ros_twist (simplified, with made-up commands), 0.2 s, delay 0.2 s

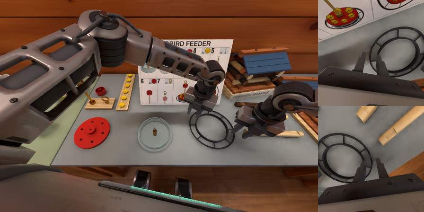R 344 -274 48, 0 0 -100, -36 -93 0, 30. L 411 -96 47, 0 0 -100, -36 -93 0, 30. Base. Head 10 52. Camera 114 13 446, 61 10 -78, 17 -99 0

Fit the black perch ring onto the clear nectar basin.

right_twist: {linear: {x: 0.002, y: 0.005, z: -0.087}, angular: {x: 0.00, y: 0.00, z: 0.00}}
right_gripper: {position: 0.019}
left_twist: {linear: {x: -0.001, y: 0.005, z: -0.087}, angular: {x: 0.00, y: 0.00, z: 0.00}}
left_gripper: {position: 0.019}
cmd_vel: {linear: {x: 0.000, y: 0.000}, angular: {z: 0.00}}
head: {pan: 0.00, tilt: 0.00}
